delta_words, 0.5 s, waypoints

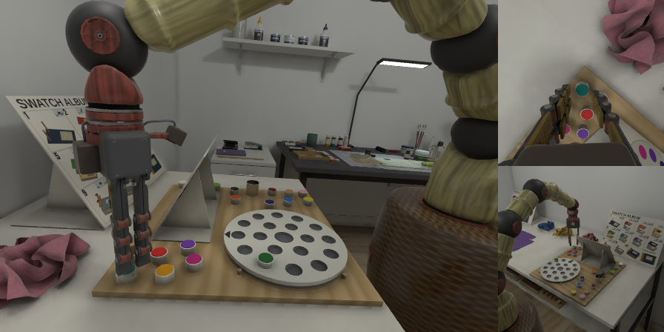R -165 230 304, 1 100 0, -70 0 71, 37. Base. Camera 299, 2 28 96, 100 -8 0

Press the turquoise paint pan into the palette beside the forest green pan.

R left 3 down 6 ccw 2 B500500500
